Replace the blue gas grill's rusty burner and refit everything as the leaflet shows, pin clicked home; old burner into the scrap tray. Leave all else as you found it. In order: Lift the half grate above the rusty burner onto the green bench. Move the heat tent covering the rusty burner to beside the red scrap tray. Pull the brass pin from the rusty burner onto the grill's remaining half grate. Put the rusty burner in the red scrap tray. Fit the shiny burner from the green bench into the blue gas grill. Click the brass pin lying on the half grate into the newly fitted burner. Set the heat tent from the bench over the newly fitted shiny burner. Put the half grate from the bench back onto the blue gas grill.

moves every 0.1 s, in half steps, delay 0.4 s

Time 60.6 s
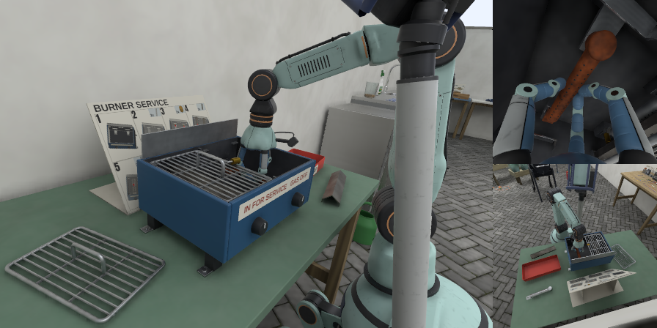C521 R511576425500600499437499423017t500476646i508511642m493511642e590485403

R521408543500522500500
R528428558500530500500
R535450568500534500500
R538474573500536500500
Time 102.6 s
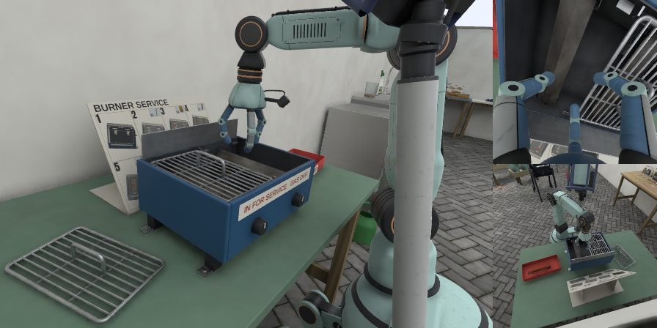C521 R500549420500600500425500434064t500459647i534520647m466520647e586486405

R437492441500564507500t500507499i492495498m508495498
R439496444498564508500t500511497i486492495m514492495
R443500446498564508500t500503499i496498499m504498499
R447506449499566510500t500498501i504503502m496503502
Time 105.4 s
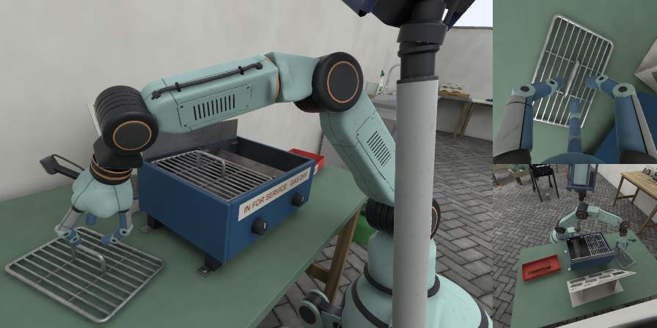C521 R435581356462591517552506585039t500473646i524514646m476514646e535509382

R493534504
R491544504
R492544503t500504500i496498500m504498500
R494536502
R494524502t500504500i496498500m504498500
R496518501t500503499i496498498m504498498
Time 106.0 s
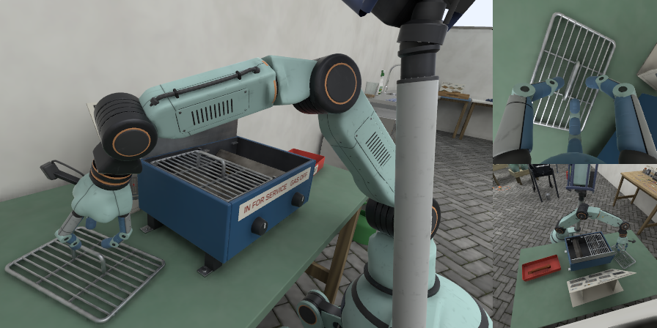C521 R434586357463591517552505585039t500473646i524514646m476514646e534511382

R496514501t500511496i487492494m513492494
R497508499t500504499i495497498m505497498
Rt500508497i489494496m511494496
Rt500495503i506504504m494504504
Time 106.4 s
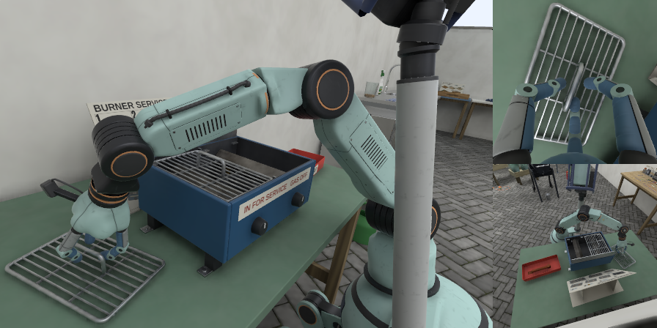C521 R432592357463591517552505585032t500476646i521512646m479512647e532513381

Rt500500503i502501504m498501504
Rt500499503i502501504m498501504
Rt500504500
Rt500506500i496497500m505497500
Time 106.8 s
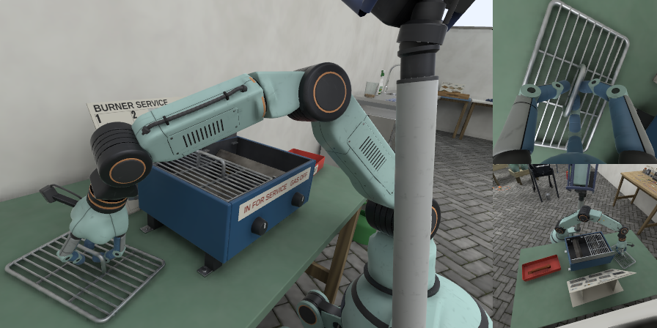C521 R432594357463591517552505585014t500483644i512507643m488507643e531513381

Ri495497500m505497500
Rt500505500i495497500m505497500
Rt500505500i495497500m505497500
Rt500505500i495497500m505497500
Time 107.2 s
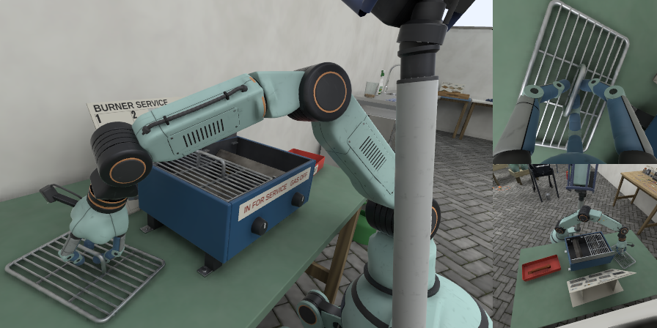C521 R432594357462591517552505585017t500483647i514508647m486508647e531513381

Rt500505500i495497499m505497499
Rt500504498i495497497m505497497
Rt500507497i491495495m509495495
Rt500505497i493496496m507496496
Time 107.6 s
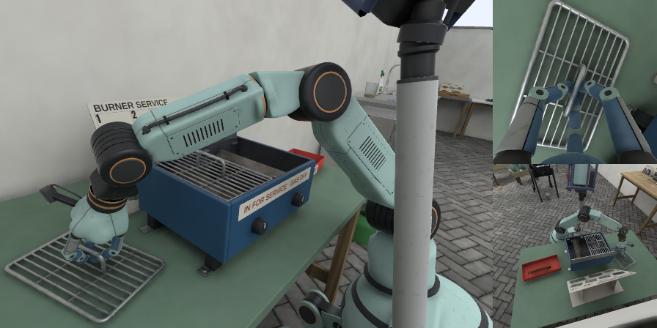C521 R432594357462591517552505585004t500490647i509505647m491505647e531513381

Rt500514492i482489488m519489488
Rt500524484i470483475m530483474
Rt500527481i467481470m533481469
R500496500t500521487i474485479m527484478
R500476500t500521486i474485478m527484477
R500450500i473485477m528484476
R499420498t500524483i470483473m531482472
R498398494497498502500t500526481i468482469m533481468
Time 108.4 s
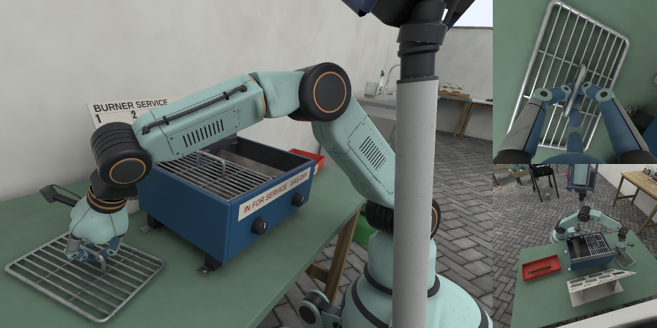C521 R432594357463591517552505585000t500494646i505502646m495503647e531513381

R494390487492492505500t500527480i467481467m534480466
R492390484484488508500
R493398483478486510500t500527480
R500406486476484511500i467482468
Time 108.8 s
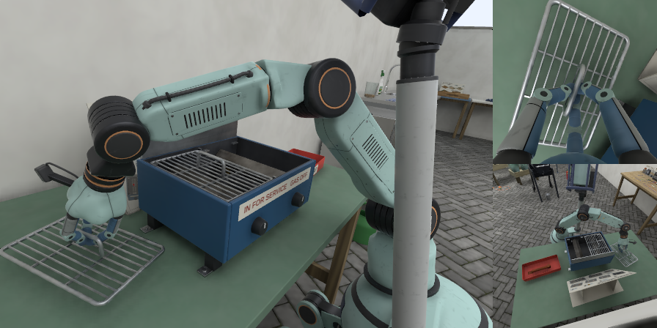C521 R431582357462591517552506585000t500494646i505502646m495503647e533512381

R511414491473482513500
R522420497470480513500
R537428509470482513500
R549434520470482513500
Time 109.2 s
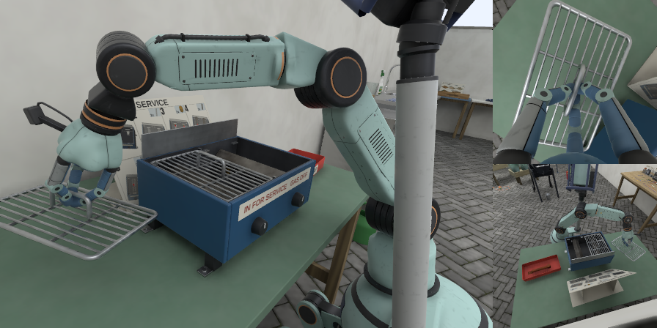C521 R430559353456590501543520588000t500495646i505502646m495503647e537507384

R564440532473484510500
R576444543475486509500
R585452549478488507500
R587460556482490505500
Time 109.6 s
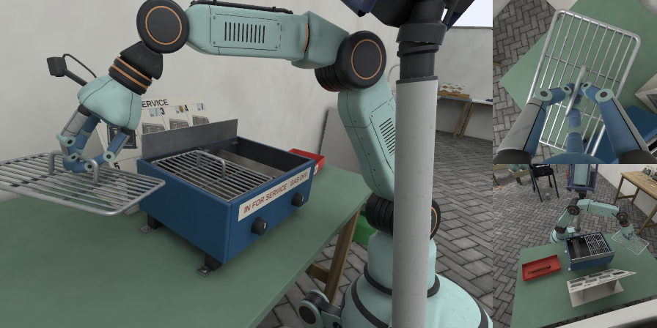C521 R436543352449582476527543586000t500495646i504502646m495503647e548499392

R588468557487494502500
R586472558490496499500
R587476563493498497500
R586480566495500496500
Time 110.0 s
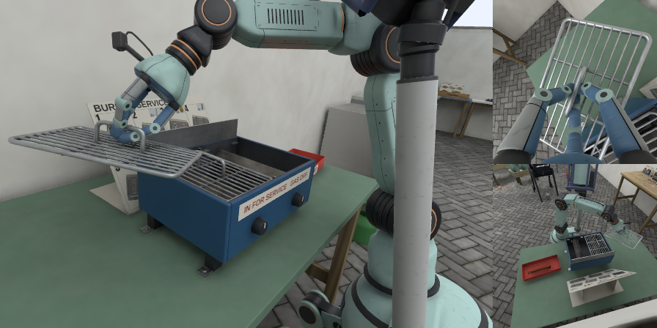C521 R452531361446572456515559580000t500495646i504502646m495503647e568490403

R585484564499502496500
R586486566501504494500
R584490569504508492500
R582494571507510493500
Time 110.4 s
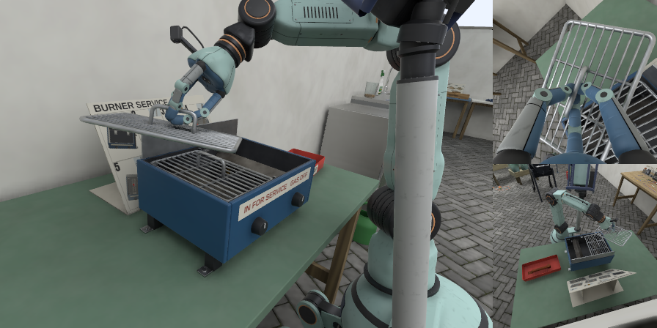C521 R473525376447568450512565575000t500495646i504503646m495503647e593486406

R580498572511510491500
R579502573512514490500
R577508574516518487500
R572512573519520485500
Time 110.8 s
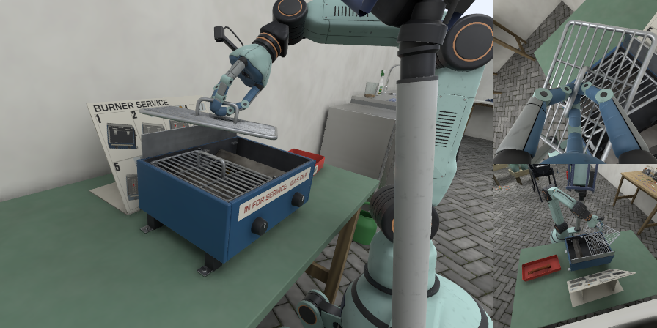C521 R489523389447570453517563576000t500495646i504503646m495503647e605485402

R563516571522522483500
R553522566525524484500
R540528557525524484500
R527530549525524484500
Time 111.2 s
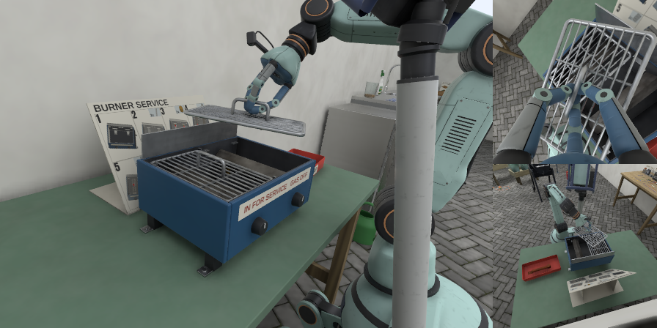C521 R507525406447579468531553579000t500495646i504503646m495503647e617486387

R514534539526524485500
R505536533526526485500
R495540525528526484500
R484540520527524487500
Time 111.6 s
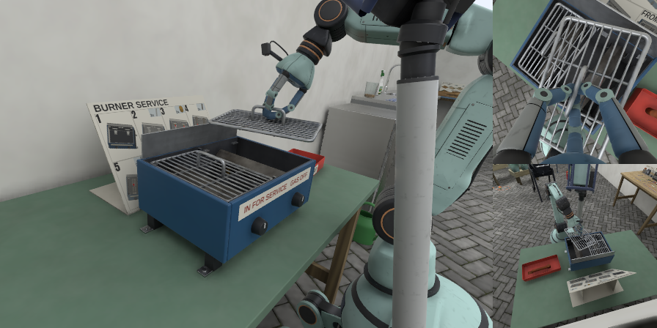C521 R516531420453588492550534580000t500495646i504503646m495503647e621487384

R479540511522518490500
R480534506517512493500
R487520502509508496500
hold
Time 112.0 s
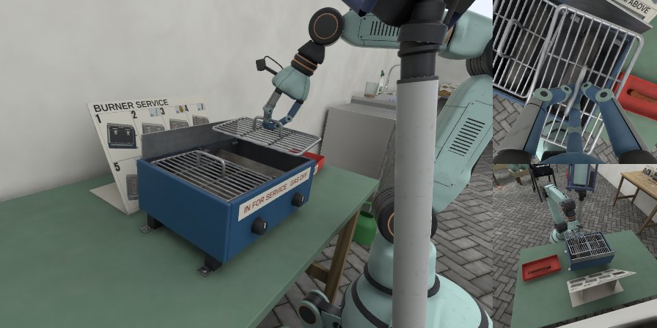C521 R516539425462592514565515574000t500495646i504503646m495503647e623488393

hold
hold
hold
R497506502497500499500
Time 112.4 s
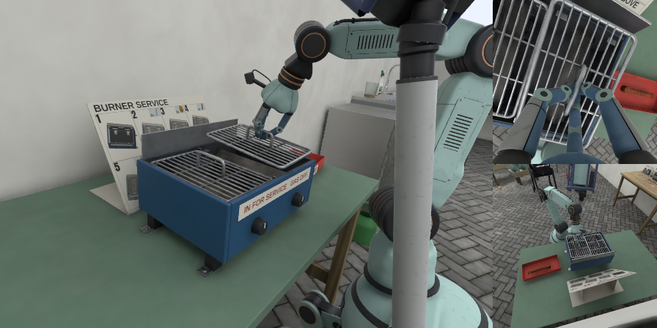C521 R513546427468591526572505569000t500495646i504502646m495503647e619487401

R492516505492500498500
R490518507492500498500
R493512507493500500500
R496506505
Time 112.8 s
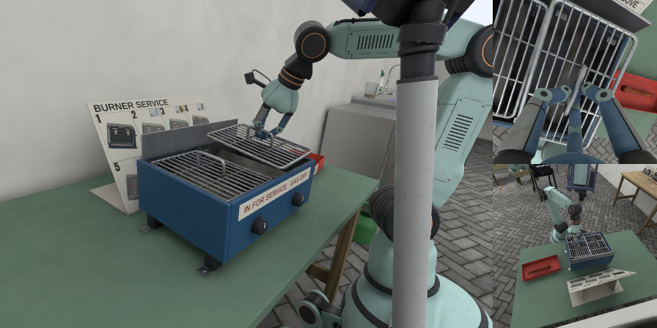C521 R512547427468591525572506569000t500495646i504502646m495503647e618487401

hold
hold
hold
R502496499
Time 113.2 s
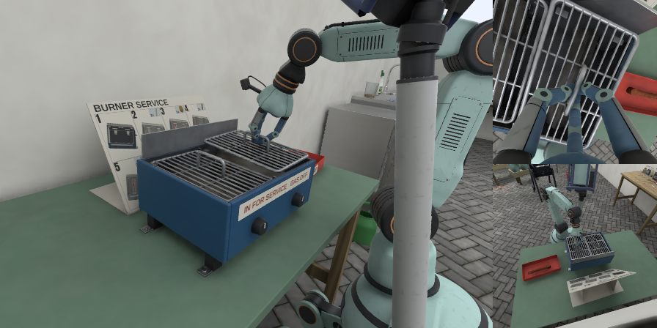C521 R510550429469593520572509569000t500495646i504502646m495503647e614486398

hold
R502496499
hold
R502496499
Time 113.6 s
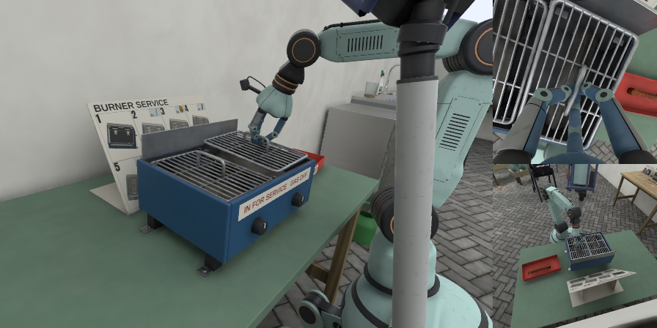C521 R510550429469593520572509569000t500495646i504502646m495503647e614486398

hold
hold
hold
R500498500499498498500
R499502498
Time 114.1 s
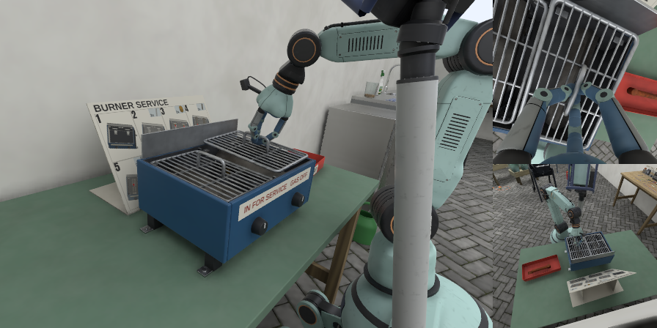C521 R510550428469593520572509569000t500495646i504502646m495503647e615486398

R499506498
R502508499
R502508499
R500508500
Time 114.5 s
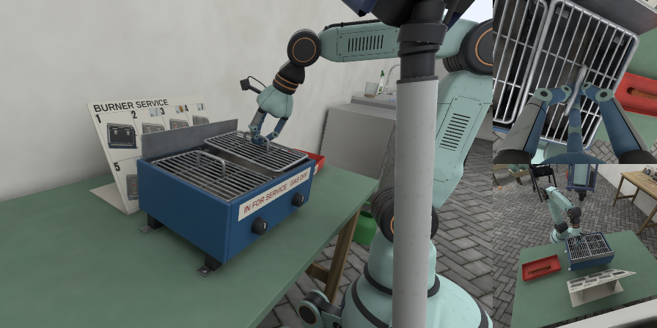C521 R511550428469593520572509569000t500495646i504502646m495503647e614486398

R500508500
R502508499
R502508499
R502508499
